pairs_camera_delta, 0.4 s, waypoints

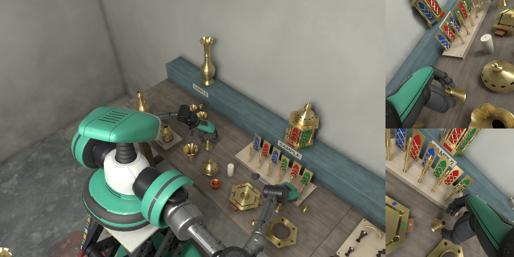R 369 297 1255, 7 69 73, 75 -51 42, 38, tips 15 20 124, 24 73 125, 6 74 125, -10 40 66, -21 39 60. L 77 63 1503, 7 68 73, -99 11 -2, 21, tips 15 -28 124, 24 -63 126, 6 -64 125, -10 -42 56, -22 -42 51. Base. Camera 1208, -7 -68 -73

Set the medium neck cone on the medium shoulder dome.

R: position x=+0 y=+0 z=+0 grip=+1 thumb thumb_x=+0 thumb_y=+0 thumb_z=+0 index index_x=+0 index_y=+0 index_z=+0 middle middle_x=+0 middle_y=-1 middle_z=+0 ring ring_x=+0 ring_y=+0 ring_z=+0 little little_x=+0 little_y=+0 little_z=+0 | L: position x=+0 y=-5 z=-5 grip=-14 thumb thumb_x=+2 thumb_y=-14 thumb_z=-4 index index_x=-2 index_y=+9 index_z=-3 middle middle_x=+0 middle_y=+6 middle_z=-2 ring ring_x=+0 ring_y=-1 ring_z=-1 little little_x=+0 little_y=+0 little_z=+0 | base forward=+0 left=+0 turn_left=+0.0
